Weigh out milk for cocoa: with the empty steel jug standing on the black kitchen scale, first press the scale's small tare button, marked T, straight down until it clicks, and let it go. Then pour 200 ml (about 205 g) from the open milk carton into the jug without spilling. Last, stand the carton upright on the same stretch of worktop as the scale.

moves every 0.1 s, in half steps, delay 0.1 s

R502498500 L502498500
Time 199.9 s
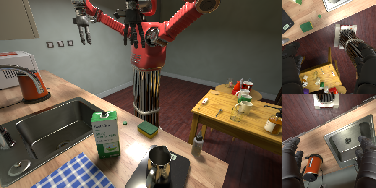C526 R413516484500600500543500409126t518426647i518574647m482574647r482426647e411469565 L494515427500600500457500590126t518574647i518426647m482426647r482574647e575467420

Lt500492503i500504502m500504502r500496502
Lt500463510i500514506m500514506r500486506
Lt500431507i500537510m500537510r500463510
Lt500410489i500557507m500557507r500443507
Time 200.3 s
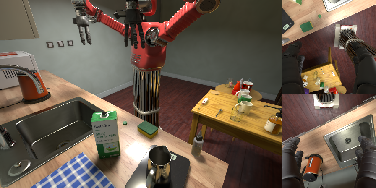C526 R413516483500600500543500409126t518426647i518574647m482574647r482426647e411469564 L494515426500600500457500590101t518551654i518434650m482434650r482566650e575467420

Lt500424476i500545504m500545504r500455504
Lt500456479
Li500514499
Lt499487490i500520498m500509498r500491498
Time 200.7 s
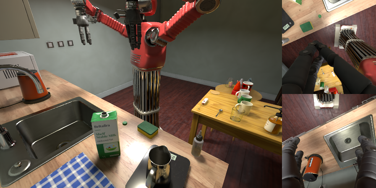C526 R413516483500600500543500410126t518426647i518574647m482574647r482426647e411469564 L494515426500600500457500590000t518477644i518468658m482483657r482517657e575467420

Lt494497496i500528489m500517488r500483488
Lt488511501i500526472m500509473r500491473
Lt485517501i500519457m500501459r500499459
Lt488519501i500512461m500495462r500505462
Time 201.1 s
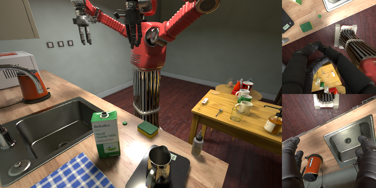C526 R413516483500600500543500410126t518426647i518574647m482574647r482426647e411469564 L494515426500600500457500590000t509484644i518479647m482494641r482506641e575467420

hold
Lt497507500i500496490m500497493r500503493
Li500498494m500498497r500502497
Lt499501500i500500496
